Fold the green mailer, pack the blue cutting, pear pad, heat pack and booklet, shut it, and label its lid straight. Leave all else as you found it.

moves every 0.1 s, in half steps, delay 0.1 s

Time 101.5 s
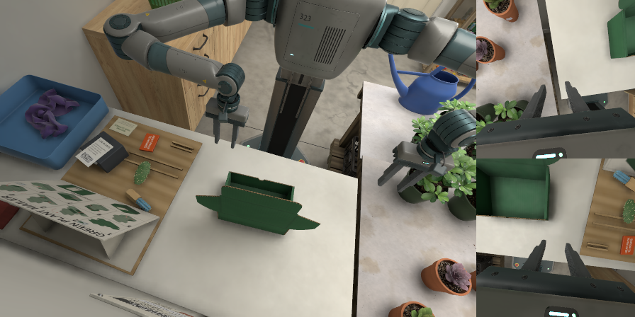C558 R496678373497600491403499525050e419607413 L632669337498600492404500526050e712593371

B501476532
B500489515
hold
hold
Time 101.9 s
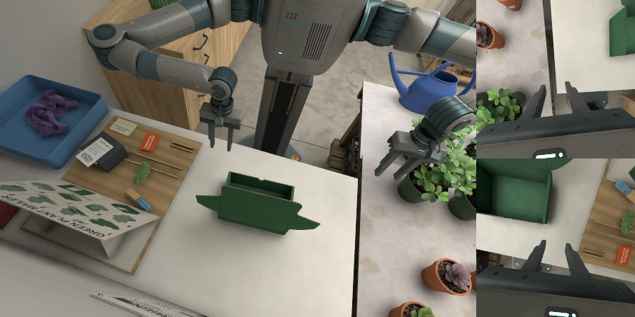C558 R494679371498600491402500520050e417607405 L631668343499600492402501521050e711593381

hold
hold
hold
hold
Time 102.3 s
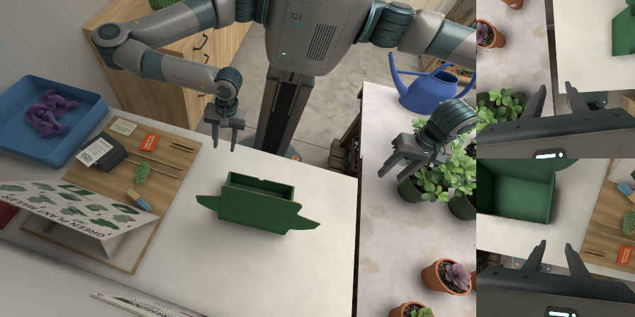C558 R495679371498600491402500520050e417607405 L632668343498600492402500521050e711593381

hold
hold
R499500496500502500509 L497500497497500501500
R484514470501516496500 L464508474490500505500
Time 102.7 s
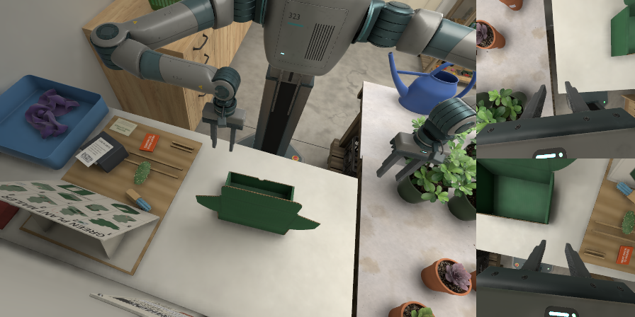C558 R495679371498600491402500520050e417607405 L632669343498600492402500521050e711593381

R465528437500530494518 L429518446482500509500
R452540413501542490500 L404526426476498511500
R446544405499546489506 L394530416473498512500
R442538410499548489500 L393528414470498514500e432516424
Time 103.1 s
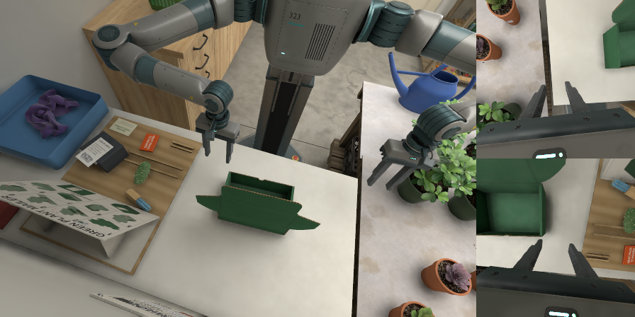C558 R489685358501600492408504539074e416611407 L619673332493598480402497520050e704595371

R436532423497548491500 L393528414470498514500
R429520440494548492500 L394526416470500514500
R420514456492548493500 L399526422472500514500
R413504468490548493500 L427516445477500512500
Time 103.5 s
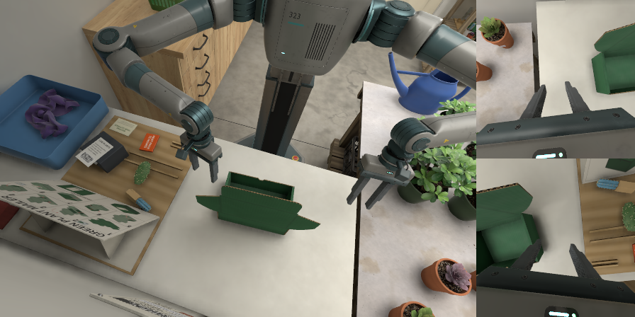C558 R477689346503599490423509563074e414613412 L601678317486593465402493520050e692599360

R409500477489548494500 L461506471
R406496485489548494500e470496556 L488500492
R406494487489548494500e473492552
R404494486489548494500e475494551
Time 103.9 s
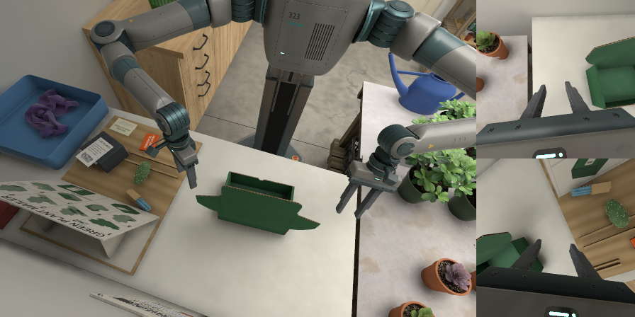C558 R461689343503599483444516582074e408612422 L596679314483590460403491521050e689601357

R404494484489546494500e478494550 L500498500500500500500
R404496486489546494500
R404494486489546494500
R403496488491548495500
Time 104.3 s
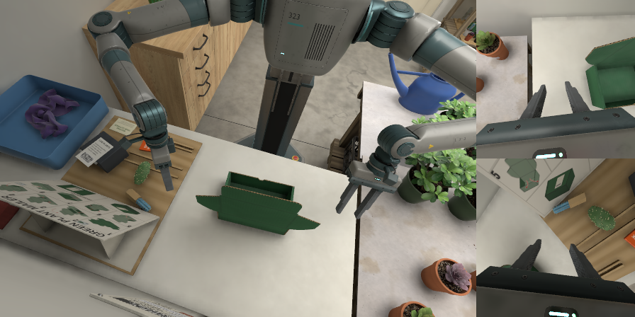C558 R445689340501597477469522592074e405611431 L596679313483590460403491521050e689601357

R403494488491548495500
R404494486489548494500
R404494486489548494500
R404500486489548494500
